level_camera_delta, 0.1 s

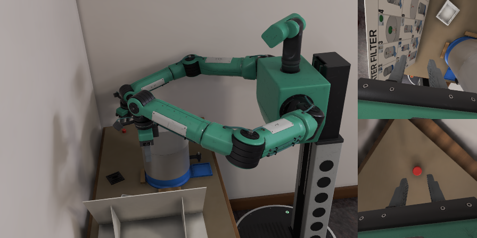R -366 1068 1793, -21 97 15, 58 0 82, 38. L -161 791 1105, 0 100 0, -14 0 99, 42. Base. Camera 1150, -3 51 86, 100 6 0

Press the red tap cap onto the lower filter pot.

R500500500500500500500 L500500500
